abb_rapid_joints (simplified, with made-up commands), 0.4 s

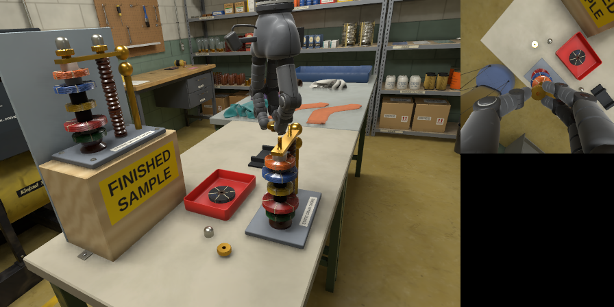R joints -11 127 13 129 -65 26 -147, 530 -473 1143, 0 0 -100, 35 -94 0, 17, tips 0 -21 176, 15 18 178, -15 19 178. Torso joints 703. Base. Camera 560 30 1306, 11 -91 -41, -99 -8 -8
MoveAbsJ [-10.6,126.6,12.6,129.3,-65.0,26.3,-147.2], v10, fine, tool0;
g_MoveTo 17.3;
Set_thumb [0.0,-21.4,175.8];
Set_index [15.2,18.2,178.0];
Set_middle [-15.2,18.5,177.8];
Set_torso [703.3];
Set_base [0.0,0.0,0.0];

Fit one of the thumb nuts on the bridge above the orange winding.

MoveAbsJ [-8.7,125.6,9.5,129.3,-65.6,25.3,-158.5], v60, fine, tool0;
g_MoveTo 2.5;
Set_thumb [0.0,-13.6,172.8];
Set_index [15.2,11.7,175.4];
Set_middle [-15.2,12.4,175.5];
